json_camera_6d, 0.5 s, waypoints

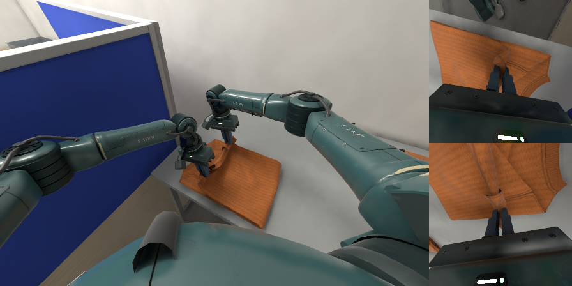R 61 -9 683, 25 77 58, -82 -15 55, 8. L -36 109 571, 25 77 59, -83 -15 54, 8. Base. Head -15 46. Camera 563, 0 -70 -72
{"right": {"position": [0.061, -0.009, 0.683], "rotation": [-0.516, 0.617, -0.594, -0.819, -0.152, 0.553], "gripper": 0.008}, "left": {"position": [-0.036, 0.109, 0.571], "rotation": [-0.506, 0.622, -0.598, -0.826, -0.148, 0.544], "gripper": 0.008}, "base": [0.000, 0.000, 0.000], "head": [-0.263, 0.802]}

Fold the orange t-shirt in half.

{"right": {"position": [0.054, -0.006, 0.689], "rotation": [-0.516, 0.617, -0.594, -0.819, -0.152, 0.553], "gripper": 0.005}, "left": {"position": [-0.044, 0.112, 0.578], "rotation": [-0.506, 0.619, -0.600, -0.816, -0.118, 0.566], "gripper": 0.008}, "base": [0.000, 0.000, 0.000], "head": [-0.262, 0.802]}
